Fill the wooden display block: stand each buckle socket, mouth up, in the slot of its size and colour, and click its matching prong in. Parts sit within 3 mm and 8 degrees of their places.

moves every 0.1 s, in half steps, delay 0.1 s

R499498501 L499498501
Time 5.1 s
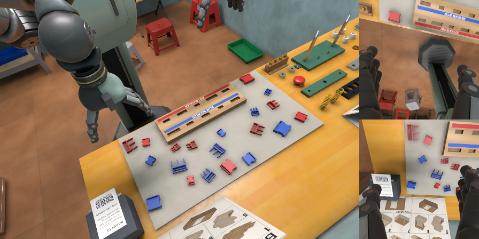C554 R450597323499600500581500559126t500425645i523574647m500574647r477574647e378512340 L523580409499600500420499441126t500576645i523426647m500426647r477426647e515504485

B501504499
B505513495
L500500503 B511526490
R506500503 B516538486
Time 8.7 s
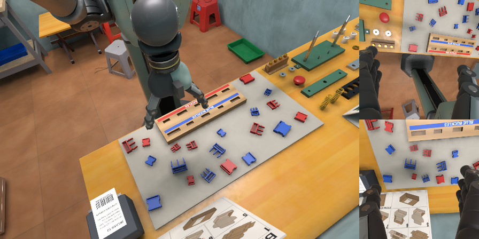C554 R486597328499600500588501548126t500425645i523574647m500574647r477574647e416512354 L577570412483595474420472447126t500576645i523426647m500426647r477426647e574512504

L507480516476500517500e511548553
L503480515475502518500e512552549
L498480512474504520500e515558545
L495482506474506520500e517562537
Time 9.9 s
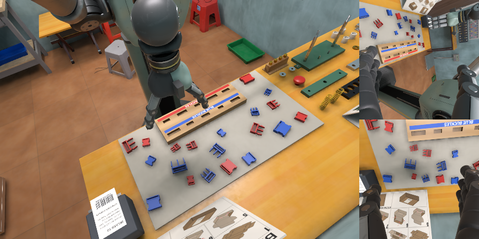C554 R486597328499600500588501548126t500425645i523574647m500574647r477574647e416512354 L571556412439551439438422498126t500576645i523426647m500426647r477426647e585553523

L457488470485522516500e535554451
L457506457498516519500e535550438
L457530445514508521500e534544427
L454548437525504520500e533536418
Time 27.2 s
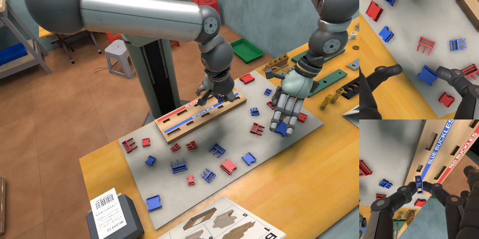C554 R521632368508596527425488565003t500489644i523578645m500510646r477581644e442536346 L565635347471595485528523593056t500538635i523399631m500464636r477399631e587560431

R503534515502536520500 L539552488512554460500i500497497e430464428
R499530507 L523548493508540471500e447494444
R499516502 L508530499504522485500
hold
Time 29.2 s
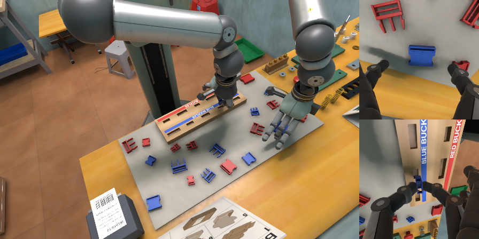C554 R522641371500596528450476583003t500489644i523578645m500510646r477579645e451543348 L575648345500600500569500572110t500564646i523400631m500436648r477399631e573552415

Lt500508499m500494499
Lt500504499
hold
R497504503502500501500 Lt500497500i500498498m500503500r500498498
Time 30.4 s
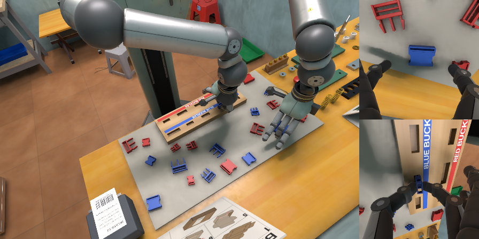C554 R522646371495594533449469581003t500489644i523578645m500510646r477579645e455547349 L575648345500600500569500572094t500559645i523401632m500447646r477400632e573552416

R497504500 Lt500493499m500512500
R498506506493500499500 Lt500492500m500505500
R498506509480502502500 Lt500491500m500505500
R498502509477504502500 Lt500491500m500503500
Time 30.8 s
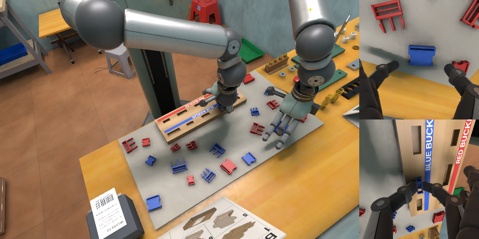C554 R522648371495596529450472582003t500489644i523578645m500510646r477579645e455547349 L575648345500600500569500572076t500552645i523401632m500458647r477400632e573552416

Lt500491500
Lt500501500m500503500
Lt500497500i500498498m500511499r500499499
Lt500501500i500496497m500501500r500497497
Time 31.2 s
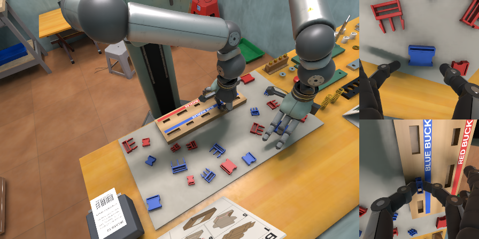C554 R522648372495598521451479585003t500489644i523578645m500510646r477579645e457545351 L575648345500600500569500572066t500545645i523401632m500461647r477400632e573552415

Lt500496500
Lt500496499
Lt500495500m500497500r500497497
Li500501501m500507499r500498498
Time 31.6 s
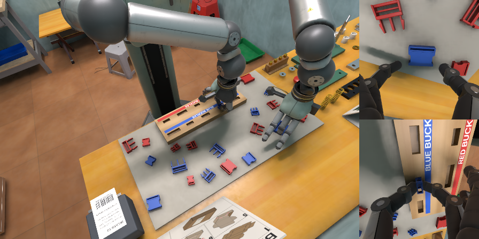C554 R522648372495598521451479585003t500489644i523578645m500510646r477579645e457545351 L575648345500600500569500572062t500543645i523398630m500463647r477401632e573552415

Lt500498500i500500499m500499500r500497498
R497500503494500501500 L499502504
R498504506486500501500 L501512508i500499499r500496496
R499506507483500502500t500516492m500472485 L501520508499498502500r500498498
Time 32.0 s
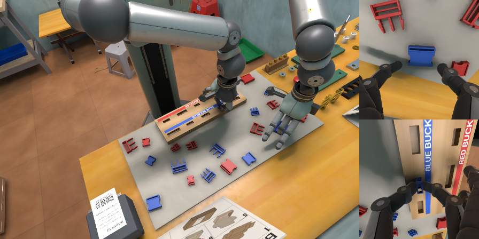C554 R522648372494598519451481585003t500489644i523578645m500510646r477579645e457545351 L575649345500600500569500572060t500540645i523399630m500463647r477399631e573552416

R499506504t500502499m500497499 L499526507
Rt500499500m500500501 L497528503
R497504500500500500500t500499500m500500499 L497524500
R497500500t500498500m500499499 L498512499t500497500m500503500
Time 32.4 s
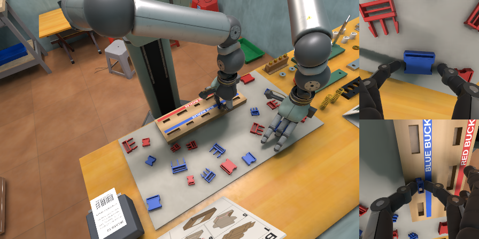C554 R522649372494599512451486586006t500489643i523578645m500514648r477579645e460544353 L575655346499600500568500573060t500540645i523397629m500462647r477398629e574555416

R499496502 L497500500t500493500m500507500
R499484502t500494501i500502499m500502499r500502499 L499498502t500490500m500505500
R499470502t500489501i500512494m500506499r500512493 Lt500495500m500505500
R498462499t500489501i500514492m500507499r500517490 Lt500495500m500505500
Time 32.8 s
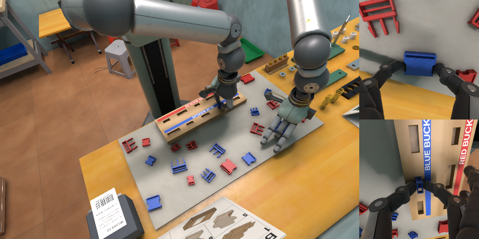C554 R523647372493599512451486586010t500486644i523578644m500514647r477580645e460544353 L575655346499600500568501573052t500534645i523397629m500465647r477398629e574556416

R498466496t500494501i500517490m500505500r500517489 Lt500497500m500505500
R496468492501496498500i500512492m500502500r500512491 Lt500497500m500505500
R494464488501488496500i500509494 L497496503t500496499i500501501m500507499r500501501
R493460484502476491500i500507494r500507494 L497494503t500490497i500506505m500517496r500506505
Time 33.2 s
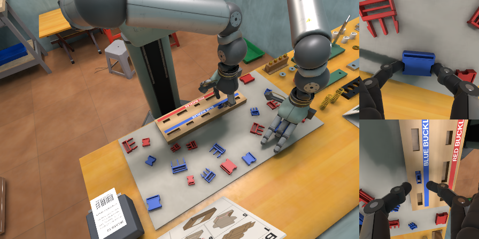C554 R522640371494599513449486585024t500478645i523596634m500520646r477597634e458539353 L575655346499600500568501573048t500532645i523397629m500466647r477398629e574556416

R490454481504466483500r500506495e459466490 L497488500t500485495m500524493
R485454477505456478500r500506494 L494476501500502500500t500485496i500506505m500522494r500506505
R480452471504452473500r500502498 L487458503500506500500t500484496i500506505m500522494r500506505
R478454470504450470500r500501498 L477444507499522502500i500506505r500506505
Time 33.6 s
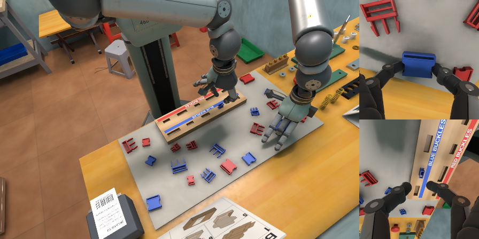C554 R521630366503599515426492567023t500478645i523602630m500520646r477601630e449532351 L575652346499600500569501572043t500529644i523403634m500469646r477403634e574555416

R477454465501448467500r500502498 L461438510495550506500i500507505r500507505
R475454461497448466500 L444436511487572513500i500506504r500506504e515450535
R475458461495448465500r500502498 L428440516478582524500
R473460460493448464500r500503498 L417444520469590529500i500504503m500523494r500504502
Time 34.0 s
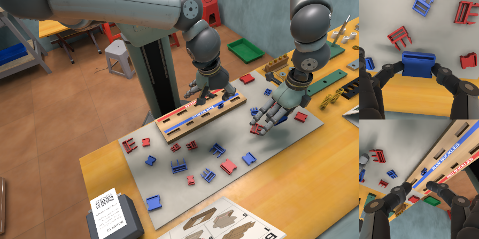C554 R516620359521596520407513534023t500478645i523602629m500520646r477599632e430527346 L565639347492599494592510539042t500529644i523411640m500469646r477411640e577545422

R473464457490448461500 L410452519456592531500t500486496i500504503r500504502
R474474456489452463500r500504496e424504492 L404462517446590531500i500503502r500504502
R477484455487454466500e438510494 L402470516439586530500i500499499r500505502
R486498463484456466500e454520491 L405478513433580525500
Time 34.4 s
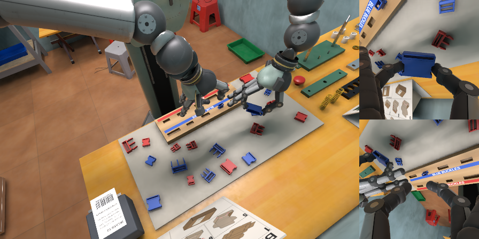C554 R511614349538589525409540496023t500478645i523602629m500520646r477601630e411527344 L545629351461589477589530466042t500529644i523415642m500469646r477415642e588544438

R499518476482458468500 L410486506430572520500r500505502
R509530492485466475500 L419496501432560517500r500504502
R512528502488476483500 L434506495442544515500
R512520504492484488500 L454510496457528512500e506540502
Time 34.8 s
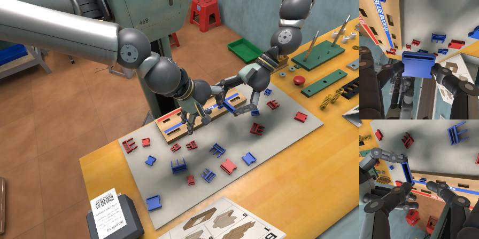C554 R512618345549583528424556466023t500478645i523602629m500520646r477603629e404532342 L526626351435567464556509418042t500529644i523416643m500469646r477421644e594554449

L478506498479512506500
R500500503
L497500503499500502500
L499500502
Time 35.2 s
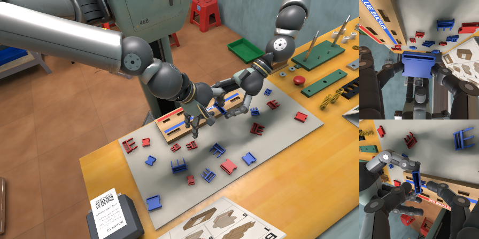C554 R513620346550582528428558461023t500478645i523602629m500520646r477603629e405534341 L522627350430559461549499413042t500529644i523416643m500469646r477422645e595559449

hold
R501500506496500502500
R506502518490498502500
R511504524490496502500
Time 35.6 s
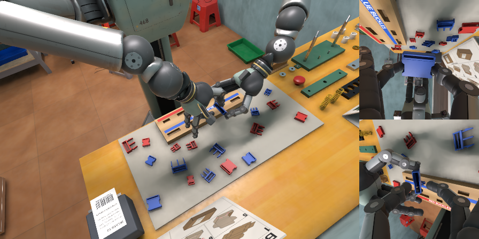C554 R514620346550583526428556459023t500478645i523602629m500520646r477603629e405533341 L522628350430559460549499413042t500529644i523416643m500469646r477422645e596559450

R509506518493498502500
R506510508497500500500
R506514505
R506514505
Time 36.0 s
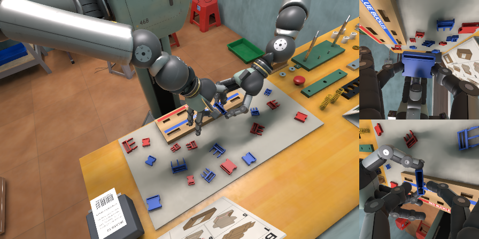C554 R516622349548584524428554456023t500478645i523602629m500520646r477603629e409532341 L522628350430559460549499413042t500529644i523416643m500469646r477422645e596559450

R505510504
R502506504t500503500m500497500
R500502503t500505500m500496500
R500500503t500505500m500496500
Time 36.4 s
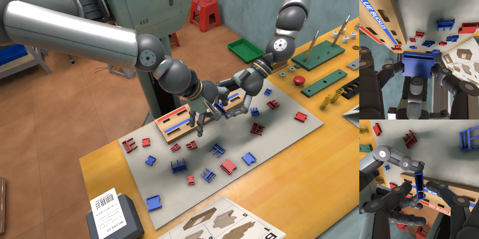C554 R517625350549584524428554456021t500479645i523602629m500519646r477603629e411534341 L522628350430559460549499413042t500529644i523416643m500469646r477422645e596559450

Rt500505500m500496500
Rt500505500m500496500
Rt500505500m500495500
Rt500505500m500501500
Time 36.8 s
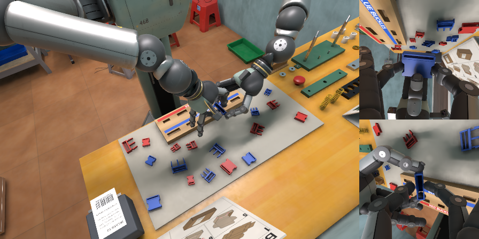C554 R517625350549584524428554456012t500485645i523602629m500515647r477603629e411534341 L522628350430559460549499413042t500529644i523416643m500469646r477422645e596559450

Rt500505500m500501500
Rt500510496i500499502m500483493r500498502 Lt500492498i500497498m500513497
Rt500520489i500497503m500465481r500495504 Lt500499500i500499500m500501500
R497498500t500529481i500494505m500453466r500494505 L500494503t500501500m500499500
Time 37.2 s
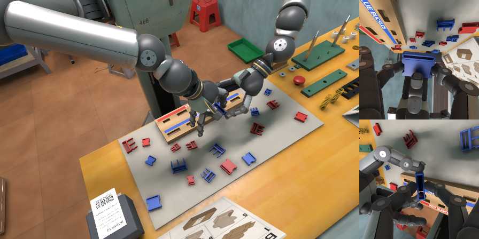C554 R517625350549584524428554456008t500488645i523602629m500514647r477602629e411534341 L522628350430559460549499413043t500529644i523416643m500469646r477422645e596559450

R496498499i500494505m500455467r500494505 L505490507
R487500497502502501500t500529482i500494505r500494505 L515484510t500501500
R472504493503506503500i500494505r500494505 L528476513i500501501m500500499
R458502492510516510500i500493505r500493505 L539476503501500498500t500505500i500496498m500497500r500494497
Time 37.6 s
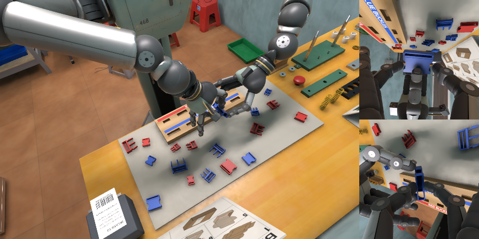C554 R516625349548584524427554458006t500489644i523596635m500513646r477595635e410534341 L525625351430559460549499413047t500531645i523415643m500467646r477422645e596558451

R446500490521538528500i500493505r500493504 L545484483502500494500t500509500i500490493m500492500r500486492
R439502492532556544500i500494504r500493504e501486506 L544500459509500486500t500500501i500482486m500503501r500476484
R434504493534568553500i500494503r500493504e512482507 L536516439515498476500t500497500i500484488m500505500r500481487
R429506492530574558500i500496502r500493504e521484506 L524528429521498465500t500490499i500490492m500513499r500491494
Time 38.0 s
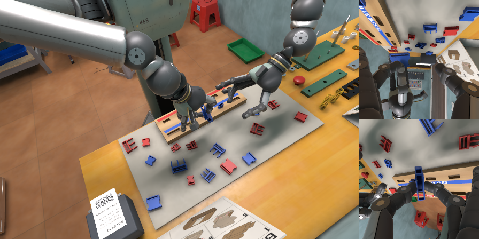C554 R504626347536590526408539493006t500489644i523588640m500513646r477587640e406533341 L535624346434565463549500413054t500536645i523407637m500464646r477406635e595555450

R426508496525578561500i500497502r500493504e529488506 L515538425526496459500t500499500i500494494m500500501r500495496
R424514498518580564500i500495502e536492503 L508544427527496455500t500499500i500497497m500501500
R429522499512580561500e541500500 L504548431525496453500
R438530501507574558500i500498501r500498501 L504550438524496455500t500501500
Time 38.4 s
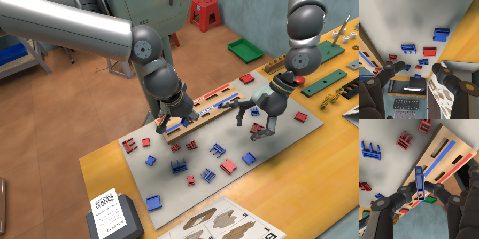C554 R487628345509596527414493551006t500489644i523582643m500513646r477580644e410530342 L538633330457587477550502414044t500531645i523399630m500469647r477398630e580546425

R450540501501568550500i500497501 L502552447521496458500
R465544502498552537500 L500552459517496463500
R479542504498526519500 L497546475513496472500e408546436
R490530502 L498534490508498484500
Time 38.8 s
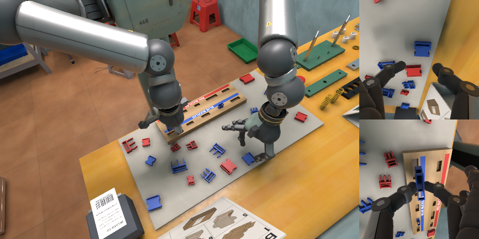C554 R478637345491595529450471582006t500489644i523578645m500513646r477579645e417534341 L539645320483598490553501415044t500532645i523398629m500470646r477397629e554547403

R497514503500500500500 L498518499
L500504503500500497500
hold
hold
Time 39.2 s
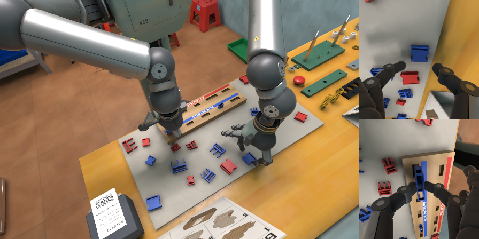C554 R477640345491595529451471582006t500489644i523578645m500513646r477579645e417536340 L539648319488599493553500415044t500532645i523398629m500470646r477397629e548552399

hold
hold
L502498504
hold
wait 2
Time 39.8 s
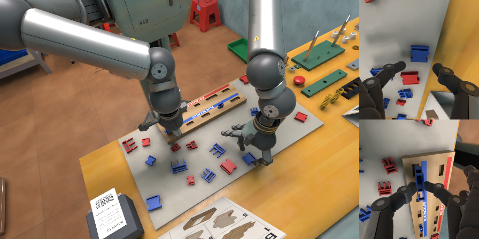C554 R477640345491595529451471582006t500489644i523578645m500513646r477579645e417536340 L539648319488599492553500415044t500532645i523398629m500470646r477397629e548552399

R502506504496500502500 L503506505
R502512507492500501500 L506516505500498500500
R502512507 L505526504e496536492
R500508503 L502528504
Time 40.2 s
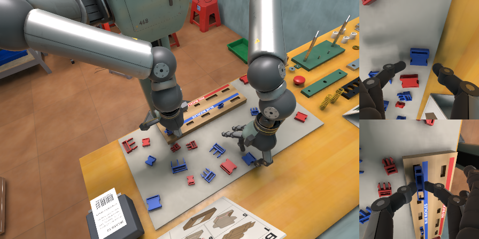C554 R477642346490596525451473583006t500489644i523578645m500513646r477579645e418536340 L540651319488599493554500416044t500532645i523398629m500470646r477397629e548553399

R497504497 L499524504
R497502495 L499514502
R498502499
R499506504497502500500 L499502504
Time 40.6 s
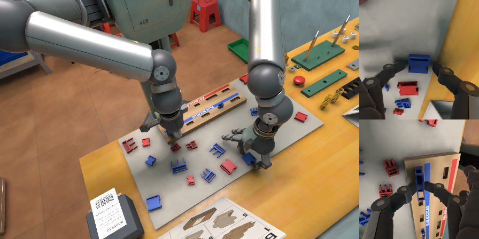C554 R477643345491596525451473583006t500489644i523578645m500513646r477579645e418537339 L540655319488599493554500416044t500532645i523398629m500470646r477397629e548558398

R499506507488502498500 Lm500500501
R500504510481500495500
R500500510485500496500
L500502503m500499501
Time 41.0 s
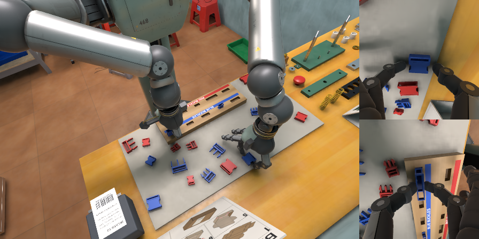C554 R477645346493598517451482585006t500489644i523578645m500513646r477579645e417537339 L540655319488599493554500416044t500532645i523398629m500471646r477397629e548558398

hold
hold
hold
Lm500499501
R499500504496500499500 Lt500497500m500503500
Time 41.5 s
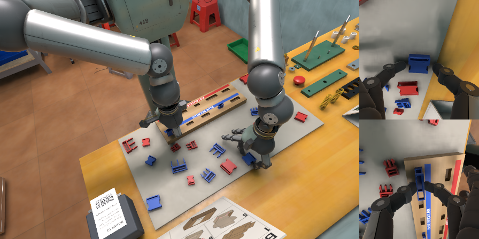C554 R477645346493598516452483586006t500489644i523578645m500513646r477579645e416537340 L540655319488599493554501416044t500532645i523398629m500470646r477397629e548558398

R498504506488500496500 L500500503t500493500m500507500
R499506507485500496500t500515493m500474487e499494502 L500500503498500499500t500490500m500510500
R498504506t500499500m500499500 Lt500498500m500504500r500501501
Rm500501500 Lt500494499i500504504m500513497r500504504
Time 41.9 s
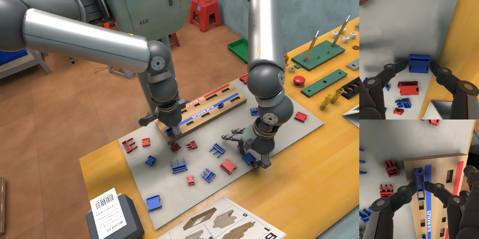C554 R476646347495599509451490587006t500489644i523578645m500513646r477579645e416536340 L540655319488599493554500416038t500527645i523398629m500472647r477397629e548558398

R500502500498500499500t500499500 Lt500489496i500506505m500520493r500506505
R500498500 Lt500485495i500506505m500524491r500506505
R499492502t500499500m500500499 L500498503i500506505m500521493r500506505
R500480503t500495500i500502499m500503500r500502499 L499492504i500506505r500506505
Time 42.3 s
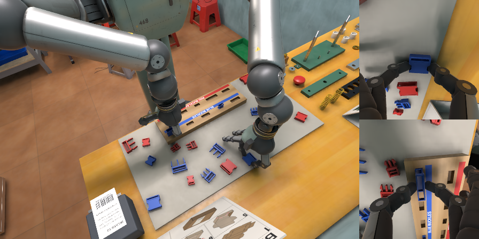C554 R476646347495600508451491587010t500487644i523578645m500516647r477579645e415536340 L540655319488599492554500416029t500524644i523403633m500478646r477402633e548558398

R500468503t500490500i500512494m500507499r500512493 L499486504t500486496i500507505r500507505
R504458501500498500500t500490500i500514492m500506500r500514492 L501474506
R510452498501496498500t500494500i500514492m500503500r500515491 L500458510
R522446495502478491500t500499500i500513491m500499500r500513491 L496444520498500506500i500505503r500504502
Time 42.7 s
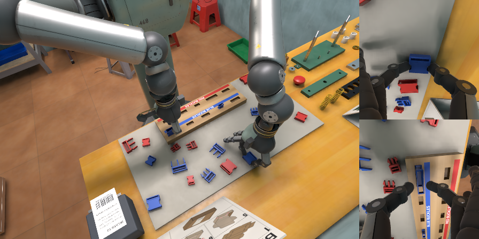C554 R477640347496600508451491587022t500480644i523587641m500521646r477587641e414533341 L540653319488599492554500416029t500524644i523410639m500478646r477410639e549556398

R533440494506450479500i500510492r500510492e481472513 L491438536493502515500i500506503r500505503
R548436492507428467500i500508493m500498500 L486434553487504528500
R560436492504416457500i500505496r500504497 L480434566480506540500i500505503r500505503
R571442496498410449500r500504496 L475440575475506549500i500505502
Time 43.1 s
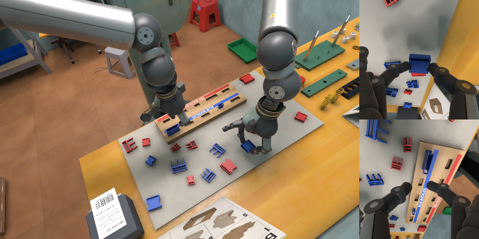C554 R484628345507599512425497566023t500479644i523599632m500520646r477599632e409527344 L538640325478597487553501415029t500524644i523416642m500478646r477414642e563547408

R578450496491410444500e474508497 L471448580473506555500
R578466499485414442500r500502498e485516493 L466460580472506557500
R576482502481420444500 L459472575473506555500i500502501
R566500507479430450500 L455486559477504551500
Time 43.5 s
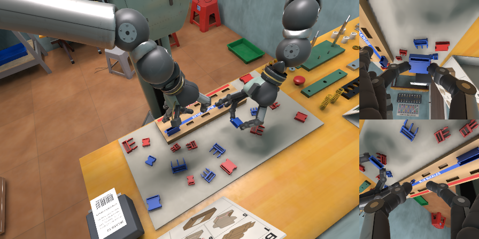C554 R501617344534592521406534505022t500479644i523602629m500519646r477603629e403528344 L531628341444578471549502413029t500524644i523421644m500478646r477418644e589555436

R551516510479446460500 L454502535480504543500
R531520510485466475500 L463510517486502530500
R512512504492484488500 L481506508
L495500503497500503500
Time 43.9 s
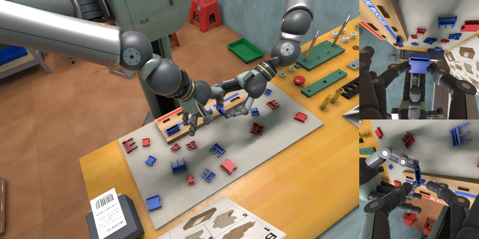C554 R513619346549583527426556462022t500479644i523602629m500519646r477603629e405534341 L522627349424553463546503411029t500524644i523422645m500478646r477418644e596569450

hold
hold
hold
hold
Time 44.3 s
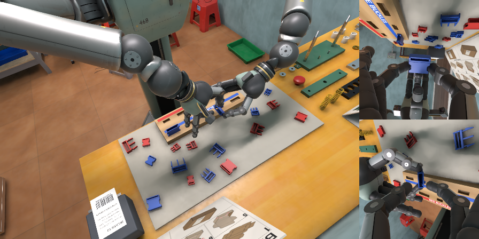C554 R513619346550582527428557460022t500479644i523602629m500519646r477603629e404534341 L522627350423552462546503411029t500524644i523422645m500478646r477418644e597570451

L498500499
hold
L497498500
hold
hold
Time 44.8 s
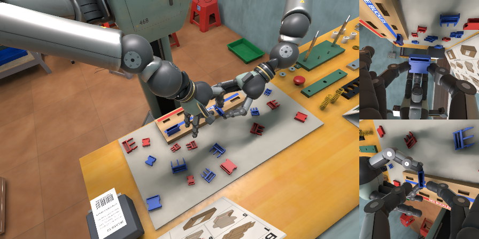C554 R513620346550582527428557460022t500479644i523602629m500519646r477603629e404534341 L522628349423552462546503411029t500524644i523422645m500478646r477418644e596570451

R503514505505502497500
R508528506511504493500
R509528508
R509518508
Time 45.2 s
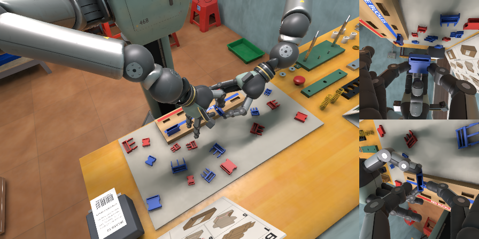C554 R514624347553579530429561464022t500479644i523602629m500519646r477603629e404538339 L522628349423552462546503411029t500524644i523422645m500478646r477418644e596570450

R506508508
R503504505m500499500
R503502503t500504500m500496500
R502502501
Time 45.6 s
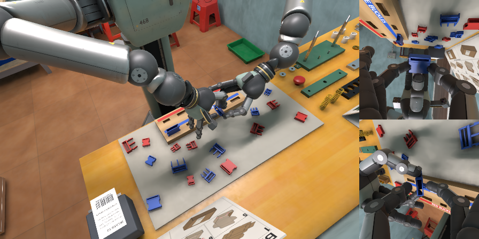C554 R516626348553579530429561464022t500479644i523602629m500519646r477603629e406540338 L522628349423552462546503411029t500524644i523422645m500478646r477418644e596570450

Rm500496500
Rt500504500m500496500
Rm500496500
Rt500504500m500496500
